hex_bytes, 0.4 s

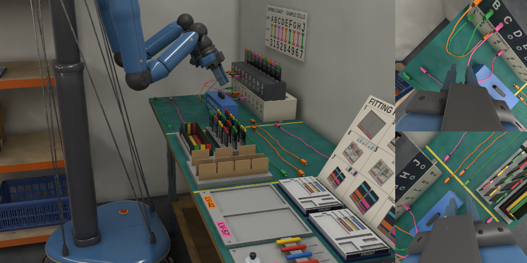R 104 437 1742, 46 87 -17, -35 0 -94, 24. L 10 430 2048, 30 91 29, 75 -4 -66, 24. Base. Camera 622, 0 35 94, 100 1 0

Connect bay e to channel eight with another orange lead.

83F96E7CA78D8268B4BF376A7807A982D857765BF1800800800
